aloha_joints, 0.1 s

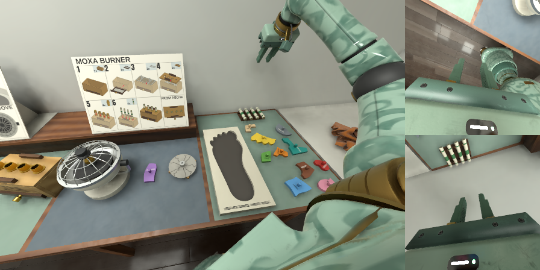R joints 108 73 -67 82 108 -114 -114, 550 -571 342, 48 -22 -85, 42 91 0, 29. L joints 1 118 19 122 147 -100 56, 385 365 260, 0 2 -100, -20 -98 -2, 38. Torso joints 268. Base. Head -32 45. Camera 165 -43 506, 61 -37 -70, -52 -85 0
[0.012, 2.055, 0.336, 2.123, 2.572, -1.740, 0.977, 0.34, 1.891, 1.275, -1.170, 1.426, 1.887, -1.981, -1.994, 0.27, 0.268, 0.000, 0.000, 0.000, -0.551, 0.780]

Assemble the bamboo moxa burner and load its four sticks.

[0.012, 2.055, 0.336, 2.124, 2.571, -1.739, 0.978, 0.34, 1.756, 1.341, -1.182, 1.505, 1.805, -1.793, -2.037, 0.27, 0.268, 0.000, 0.000, 0.000, -0.549, 0.780]
